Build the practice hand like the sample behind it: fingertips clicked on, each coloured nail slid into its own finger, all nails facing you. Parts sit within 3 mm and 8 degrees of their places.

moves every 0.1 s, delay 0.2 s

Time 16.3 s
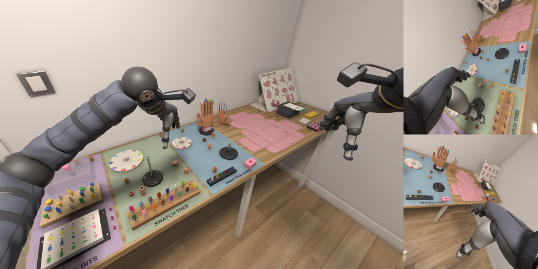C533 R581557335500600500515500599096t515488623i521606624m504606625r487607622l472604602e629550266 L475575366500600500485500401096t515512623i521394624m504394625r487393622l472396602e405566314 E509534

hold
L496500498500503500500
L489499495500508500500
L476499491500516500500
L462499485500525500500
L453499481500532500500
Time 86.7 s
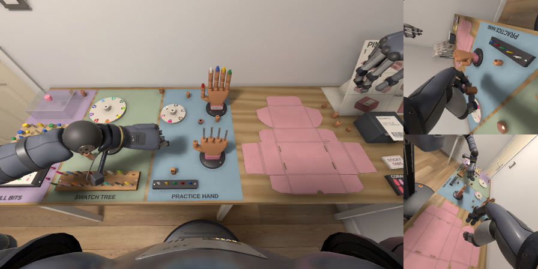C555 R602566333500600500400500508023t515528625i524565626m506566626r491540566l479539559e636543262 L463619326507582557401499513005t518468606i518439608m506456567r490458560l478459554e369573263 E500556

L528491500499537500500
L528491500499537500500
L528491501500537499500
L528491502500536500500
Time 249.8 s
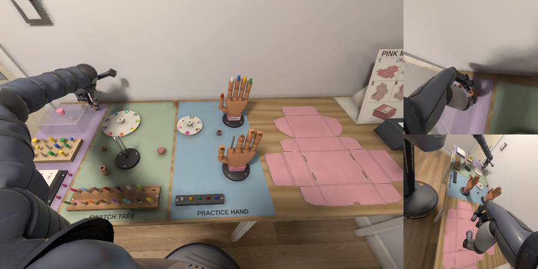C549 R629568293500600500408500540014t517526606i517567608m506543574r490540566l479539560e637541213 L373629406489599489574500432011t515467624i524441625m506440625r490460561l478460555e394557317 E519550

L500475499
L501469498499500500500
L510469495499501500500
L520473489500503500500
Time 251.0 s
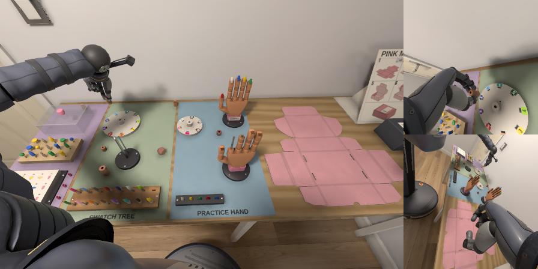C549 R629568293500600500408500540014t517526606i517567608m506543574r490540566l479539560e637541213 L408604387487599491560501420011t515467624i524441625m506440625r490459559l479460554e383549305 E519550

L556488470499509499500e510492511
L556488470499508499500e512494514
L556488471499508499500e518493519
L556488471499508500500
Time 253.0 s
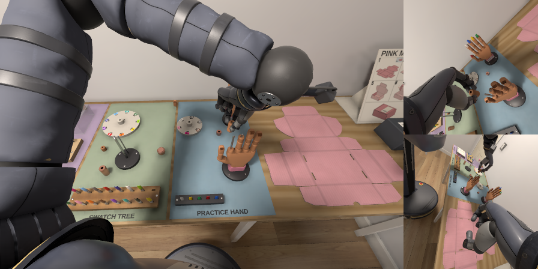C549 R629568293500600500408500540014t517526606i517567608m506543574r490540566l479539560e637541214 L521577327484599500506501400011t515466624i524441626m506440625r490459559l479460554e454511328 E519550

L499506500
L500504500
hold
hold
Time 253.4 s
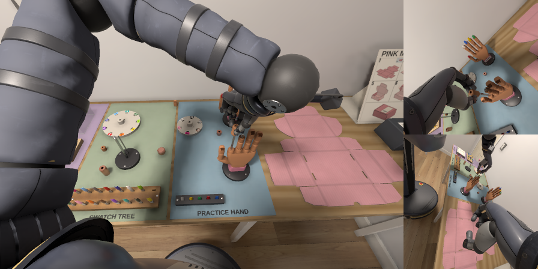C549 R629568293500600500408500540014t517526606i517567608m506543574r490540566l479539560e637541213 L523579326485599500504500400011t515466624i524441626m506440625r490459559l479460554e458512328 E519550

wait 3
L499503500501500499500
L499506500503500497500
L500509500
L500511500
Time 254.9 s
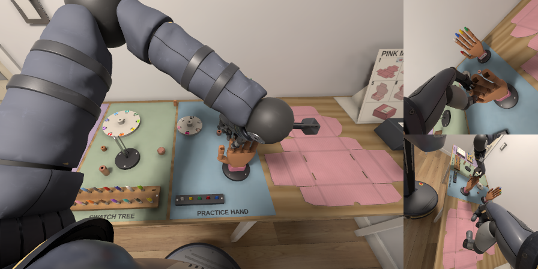C549 R629568293500600500408500540014t517526606i517567608m506543574r490540566l479539560e637541213 L523595326487599502504503400011t515466624i524441626m506440625r490459559l479460554e461520331 E519550

hold
hold
Lt500497499i500502499m500501499
Lt500499500i500501500m500501500
Lt500502500i500498500m500498500
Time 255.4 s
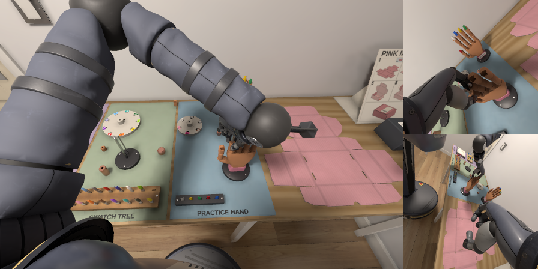C549 R629568293500600500408500540014t517526606i517567608m506543574r490540566l479539560e637541213 L523597326487599502504503400011t515466624i524441626m506440625r490459559l479460554e462521331 E519550

Lt500503500i500497500m500497500
Lt500504500i500496500m500496500
Li500495500
Lm500498500r500501503l500500502
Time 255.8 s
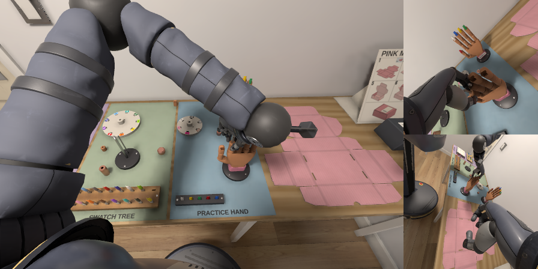C549 R629568293500600500408500540014t517526606i517567608m506543574r490540566l479539560e637541213 L523597326487599502504503400016t515469624i524439626m506438625r490459559l479460554e462521331 E519550

Lr500501505
hold
Lr500500504l500500502
L500496500
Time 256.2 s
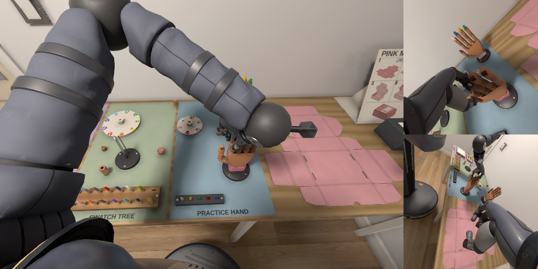C549 R629568293500600500408500540014t517526606i517567608m506543574r490540566l479539560e637541213 L523597326487599502504503400021t515471624i524435626m506435625r490460563l479460556e462521331 E519550

L500488500r500500502l500500502
L500479500l500500502
L500473500
L496475501500502500500
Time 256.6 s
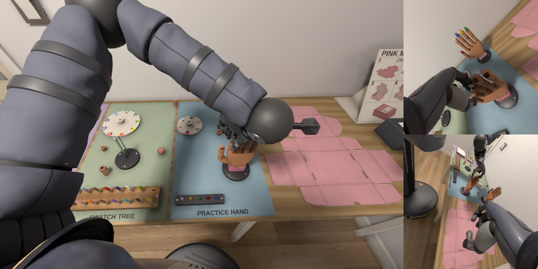C549 R629568293500600500408500540014t517526606i517567608m506543574r490540566l479539560e637541213 L523593326487599502504503400022t515471624i524435626m506435625r490460565l478460558e461519331 E519550

L491485503500506500500l500501501
L479496508499513500500t500501500m501499500e463497501
L465503515499522499500e435505502
L454506519499530498500i500499500m500499500l501500500e412514496
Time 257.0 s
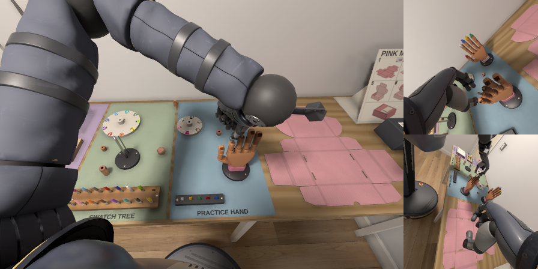C549 R629568293500600500408500540014t517526606i517567608m506543574r490540566l479539560e637541214 L520585328487599503498503400022t515471624i524435626m506435625r490460566l478460559e455515330 E519550

L449508519498534498500m500499500
L449508518499534499500t501501500
L451507518499532500500e411532461
L455507517498531500500m500499500e424529454
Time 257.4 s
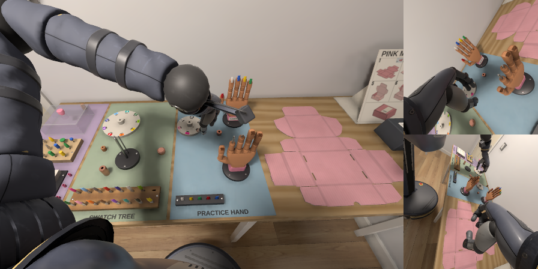C549 R629568293500600500408500540014t517526606i517567608m506543574r490540566l479539560e638541213 L501588335492599505454501411024t514472624i524434626m506434625r490460566l479461559e421521327 E519550

L458506515499529499500
L458506513499527499500
L458506512499527500500i500499500
L458506511499527500500
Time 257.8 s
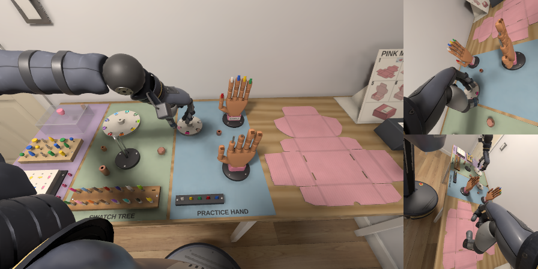C549 R629568293500600500408500540014t517526606i517567608m506543574r490540566l479539560e637541214 L481591342495600507420500439025t515473624i524434626m506433625r490460566l479461559e388535309 E519550

L458506509499527500500
L456507508499528500500
L451507507499531500500
L446507505499534500500
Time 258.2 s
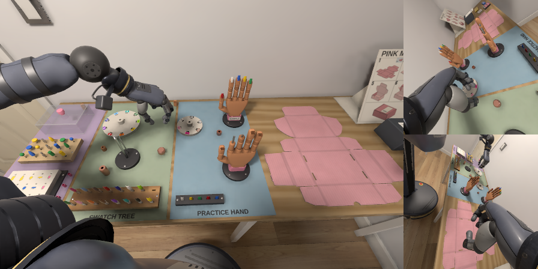C549 R629568293500600500408500540014t517526606i517567608m506543574r490540566l479539560e637541213 L463593346499600506403500475025t515473624i524433626m506433625r490460566l479461559e376545295 E519550

L443508503498536501500
L441509502498538502500
L441509501498538502500
L441511500498538502500
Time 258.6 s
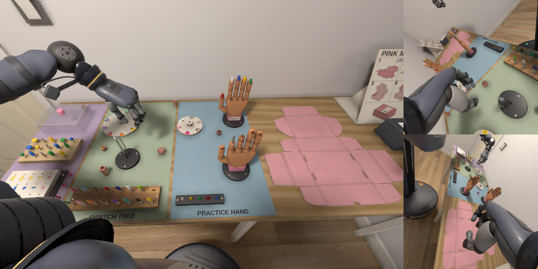C549 R629568293500600500408500540014t517526606i517567608m506543574r490540566l479539560e638541213 L439597348502600504403501525025t515473624i524433626m506433625r490460566l479461559e374549290 E519550

L440516500498537503500e508494513
L444522500499534503500e508494513
L459527500499526502500
L474533499499516502500
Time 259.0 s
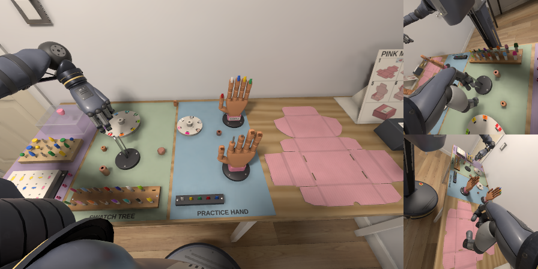C549 R629568293500600500408500540014t517526606i517567608m506543574r490540566l479539560e637542213 L413603348502600501430500571025t515473624i524433626m506433625r490460566l479461559e375548293 E519550

L488539500499508502500
L496539500
L499529500
L500517500
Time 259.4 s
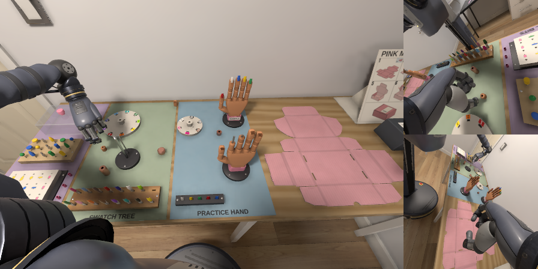C549 R629568293500600500408500540014t517526606i517567608m506543574r490540566l479539560e637541213 L404618348501600499446501584025t515473624i524433626m506433625r490460566l479461559e378548298 E519550

L501509500
L501504500
L500502500
hold
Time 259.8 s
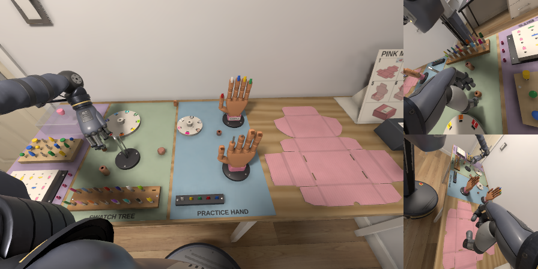C549 R629568293500600500408500540014t517526606i517567608m506543574r490540566l479539560e637541213 L404625348500600500446501584025t515473624i524433626m506433625r490460566l479461559e379549300 E519550

hold
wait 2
L500506499
L500512499501501501500t500498500i500503500m500503500
L500515499t500495499i499503499m500502499r500500499
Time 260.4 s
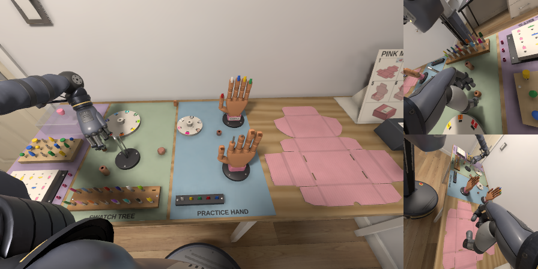C549 R629568293500600500408500540014t517526606i517567608m506543574r490540566l479539560e637541213 L404626348500600500446500584025t515473624i524433626m506433625r490460566l479461559e380550300 E519550

L500513500500500500500t500498500i500503500m500502500r500500501
L500508500t500496499i500502499m500501499r500500499
Lt500502500i500499500m500499500r500500501
Lt500501500i500499500m500500501
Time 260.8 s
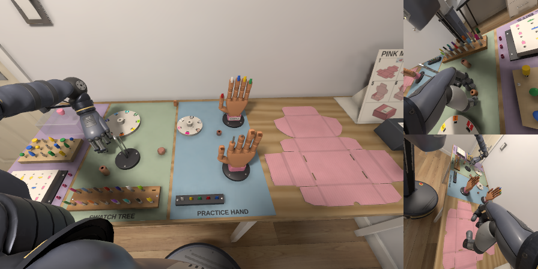C549 R629568293500600500408500540014t517526606i517567608m506543574r490540566l479539560e637541213 L404631347500600500447499584020t515470624i524436625m506435625r490460566l479461559e380551302 E519550

Lt499498501i500503501m500503501
Lm500504500
Lt500496500i500505500m500506500
Lt500499500i500502500m500501500
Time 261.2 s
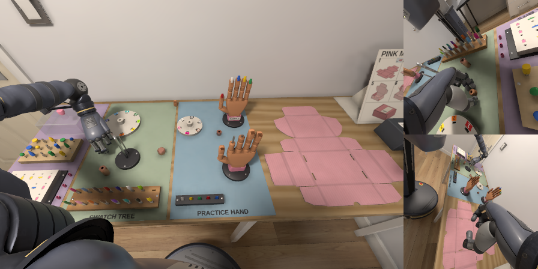C549 R629568293500600500408500540014t517526606i517567608m506543574r490540566l479539560e637541213 L404632347500600500446500584018t515469624i524437626m506437626r490460566l479461559e380551302 E519550

Lt501494498i499503499m500502499r500500498l500500499
Lt501493498i499503499m500502499r500500497l500500497
Li499504499m500503499
Lt500495499i500504499r500500497
